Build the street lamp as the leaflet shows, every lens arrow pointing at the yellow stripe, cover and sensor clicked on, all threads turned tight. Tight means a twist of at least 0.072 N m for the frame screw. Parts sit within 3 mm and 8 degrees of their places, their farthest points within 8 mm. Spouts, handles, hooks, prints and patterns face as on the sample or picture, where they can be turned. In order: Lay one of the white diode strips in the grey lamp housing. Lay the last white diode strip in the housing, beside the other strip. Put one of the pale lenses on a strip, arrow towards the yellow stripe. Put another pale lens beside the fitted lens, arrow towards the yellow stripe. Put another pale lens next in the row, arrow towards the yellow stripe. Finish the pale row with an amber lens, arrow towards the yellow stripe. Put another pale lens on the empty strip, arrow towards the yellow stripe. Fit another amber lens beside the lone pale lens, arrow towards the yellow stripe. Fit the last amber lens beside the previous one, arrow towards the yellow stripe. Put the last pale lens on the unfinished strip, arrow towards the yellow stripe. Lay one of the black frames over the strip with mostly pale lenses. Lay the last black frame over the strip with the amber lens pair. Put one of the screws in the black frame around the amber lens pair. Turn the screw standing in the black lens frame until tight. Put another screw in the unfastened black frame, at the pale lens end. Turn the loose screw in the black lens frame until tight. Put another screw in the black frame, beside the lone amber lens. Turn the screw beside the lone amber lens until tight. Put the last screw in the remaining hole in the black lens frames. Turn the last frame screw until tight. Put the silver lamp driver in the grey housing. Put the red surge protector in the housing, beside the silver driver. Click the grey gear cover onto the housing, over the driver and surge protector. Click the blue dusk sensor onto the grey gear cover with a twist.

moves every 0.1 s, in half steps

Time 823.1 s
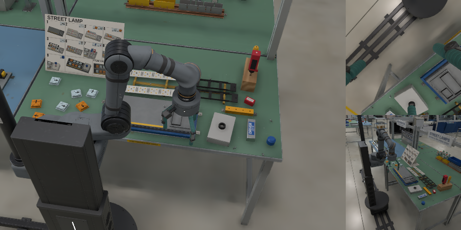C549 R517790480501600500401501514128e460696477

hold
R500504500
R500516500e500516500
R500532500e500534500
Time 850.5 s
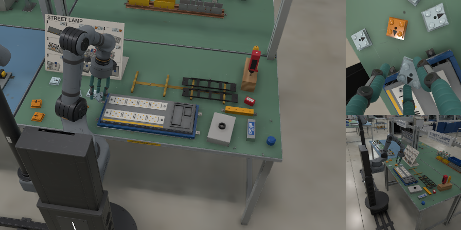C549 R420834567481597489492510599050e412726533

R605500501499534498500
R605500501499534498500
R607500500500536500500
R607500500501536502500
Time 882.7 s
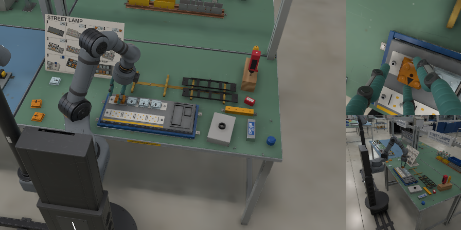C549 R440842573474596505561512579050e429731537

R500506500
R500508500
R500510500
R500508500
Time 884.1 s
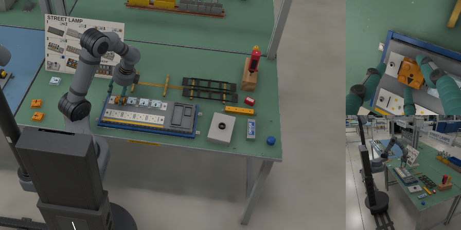C549 R440844573474596505561512579063e430732538

R498466501500498500500
R478458511501492496500
R446468527503482489500
R418484540504472484500
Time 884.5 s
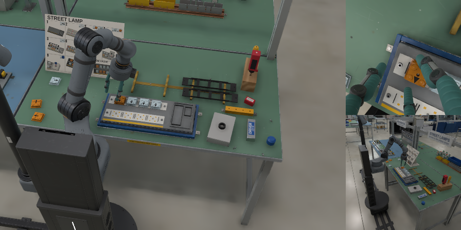C549 R435837576477597505556509583063e422729536

R409494543503468482500
R409500545501468483500
R409500545501468483500
R407500545501468483500
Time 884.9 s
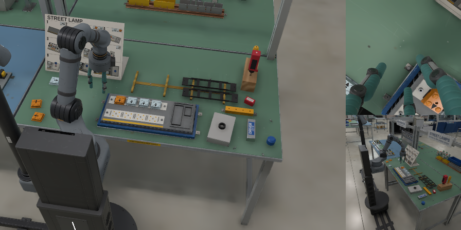C549 R414836586490599501535502594063e406729538

R405500546501468483500
R407500545499466484500
R407500545499466484500
R408500547497468482500
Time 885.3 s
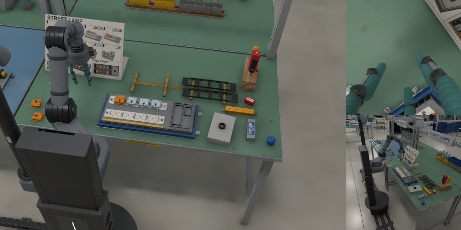C549 R394836596503600499510500600063e391733545

R408500547495468483500
R408500547495468485500
R408500547495468485500
R409502545493468485500
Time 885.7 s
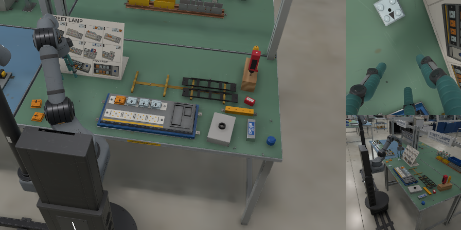C549 R373836606517599497486506599064e376743555

R410510547491468486500
R424524540493474490500
R450542528496482493500
R474550517499490496500
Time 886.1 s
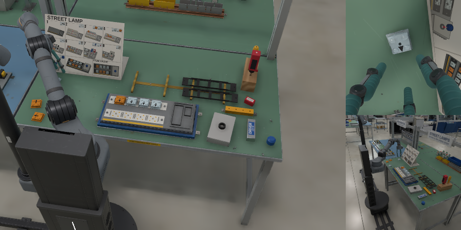C549 R357841613527596495468514594064e363762564

R490550509
R497538505
R501518502
hold
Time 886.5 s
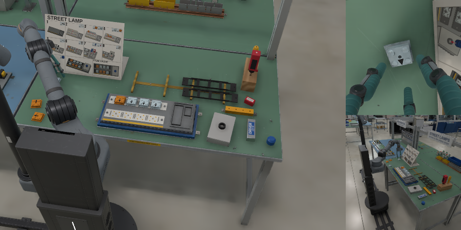C549 R355849614527596495467514593064e362767566

hold
hold
hold
R498512501500498500500
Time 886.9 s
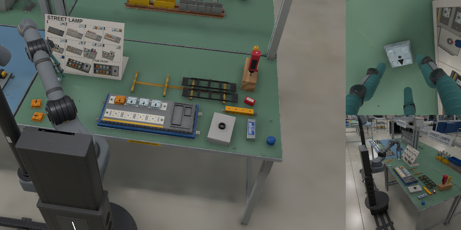C549 R355849614527596496467513593064e362767566

R496522499503498501500
R496528499
R498522501
R501514502
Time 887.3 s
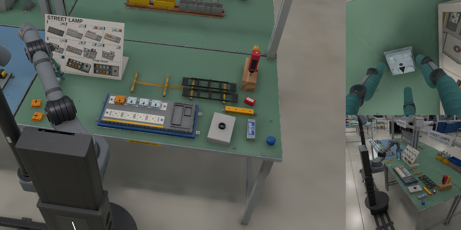C549 R355854614527596497466512593063e361767566

hold
hold
R499500498500500500483
hold
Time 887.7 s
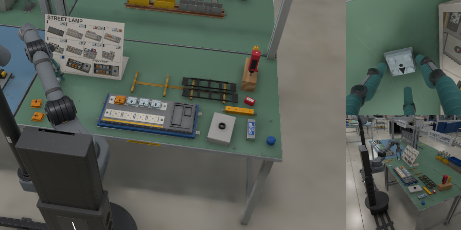C549 R355855614527596497466512593059e361768566

R500500500
hold
hold
hold
R500496500500498500494
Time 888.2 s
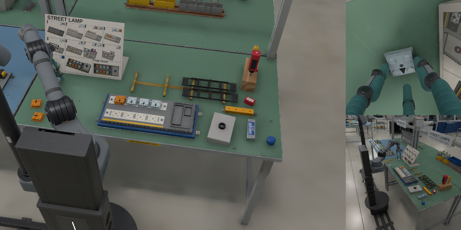C549 R355855614527596497466512593050e361768566

R500478500
R500456500500500500500
R504434499500502500500
R512422492500504500500
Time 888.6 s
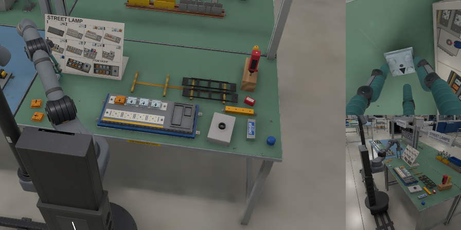C549 R355846614526596497466512593050e362764565

R533430479501512502500
R558448465501520502500
R578472455501528504500
R587490450501530504500
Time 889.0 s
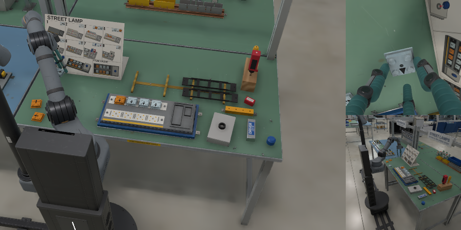C549 R364835609524597496475510596050e371749558

R592500446501532504500
R592500444499532503500
R592500444499532503500
R592500446499532503500
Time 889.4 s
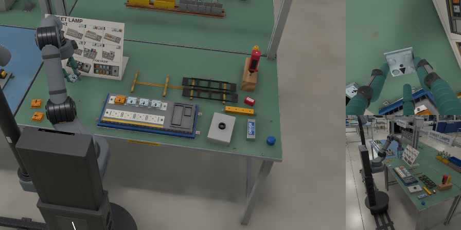C549 R386834596519598492502508600050e383737550

R590500447499532503500
R591500449499532503500
R591500449498532501500
R593500448498532501500
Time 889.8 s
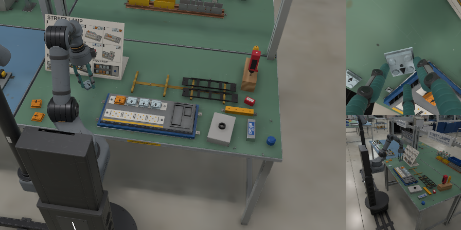C549 R406834585514598488526509596050e395731543

R591500449498532501500
R590500447498532501500
R590500447497532499500
R591500449496532499500e544498486
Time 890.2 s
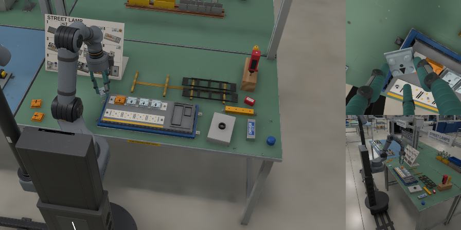C549 R426834574509598484548509587050e406728538

R591500449496532499500
R591500449496532499500
R591498449496530499500
R591500449496530499500
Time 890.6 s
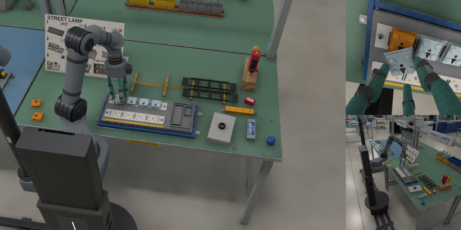C549 R447834562504598480568512573050e418728536

R591500449496532499500
R591500449495532497500
R593500450495532497500
R591500449495530497500
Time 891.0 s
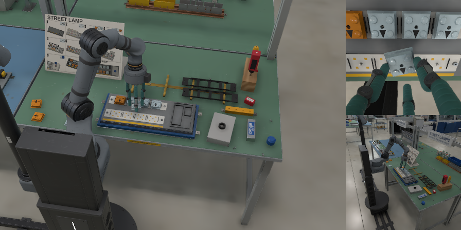C549 R467834551499597476583514553050e432730535

R586504453495528497500
R575512458495526497500
R550524472495518497500
R527532485497508497500
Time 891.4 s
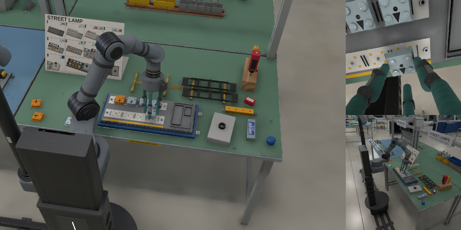C549 R483837542495596473592515536050e446733534

R509522495499502498500
R500508500
hold
hold
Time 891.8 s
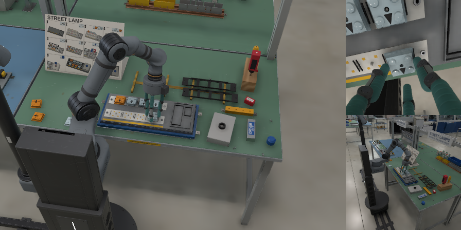C549 R484840542496596473592514535050e447734535

R500502500499500498500
R501504502501500497500
R499506503501500497500
hold
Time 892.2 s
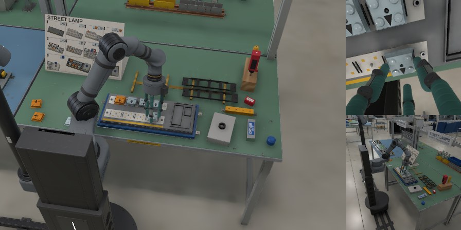C549 R484841542497596473593513535050e447734535

R500504500
R500504500
R500506500
R500508500
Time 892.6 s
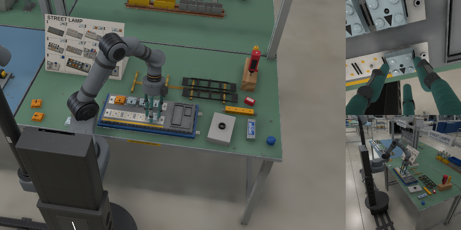C549 R484842542497596473593513535050e447735535

R500508500
R500508500
R500506500
R500504500
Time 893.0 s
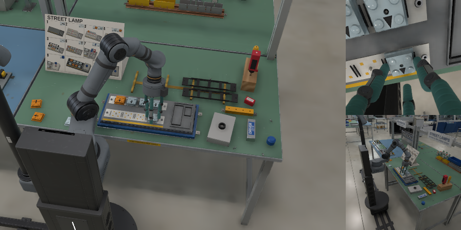C549 R484844542497596473593513535050e448735536

hold
hold
R500500500500500500513
hold
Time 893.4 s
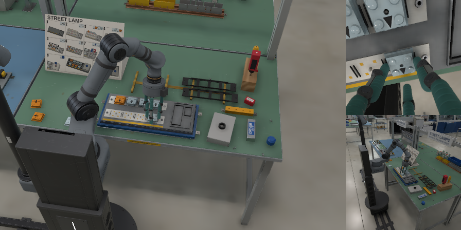C549 R484844542497596473593512535051e448735536

hold
hold
hold
hold
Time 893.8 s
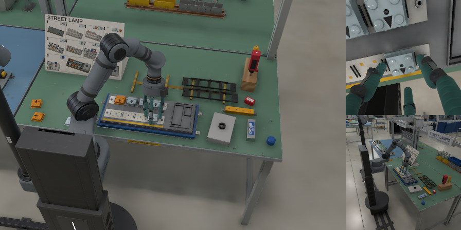C549 R484844542497596473593512535063e448735536

R500488500
R498464501
R482452502501494502500
R453458502500480506500
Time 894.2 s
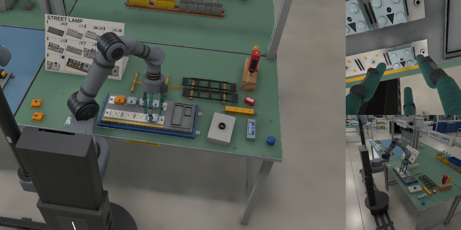C549 R482837542497596474592513537063e444732534

R426472504497470509500
R412488506497466511500
R409498505498464513500
R409500505498464513500
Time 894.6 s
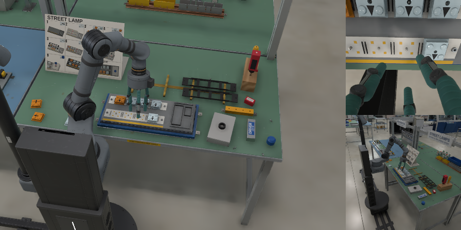C549 R465834543497596472579520558063e431728532

R409500505498464513500
R409500505498464513500
R409500505498466513500
R409500505498466515500
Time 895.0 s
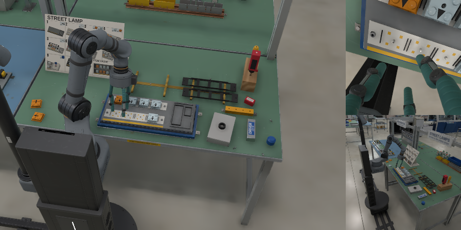C549 R445834544497595470558527577063e419726530

R409500505498464515500
R409500505500464515500
R409500505500464515500
R409498505498466515500
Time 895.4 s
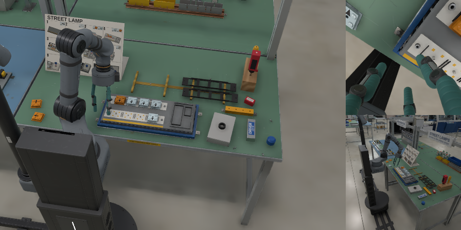C549 R425834545496595468532532589063e408725529

R411500504498466515500
R409500505498466515500
R409500505500466515500
R410500507501464516500
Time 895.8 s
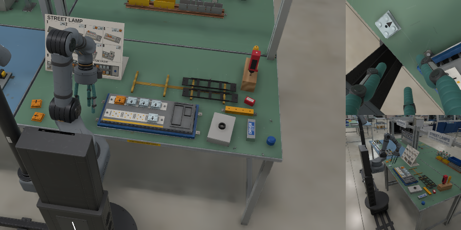C549 R407834546495594466507535594063e399725528

R410500507501464516500
R412500506499466517500
R411500504499466517500
R410500507501466516500
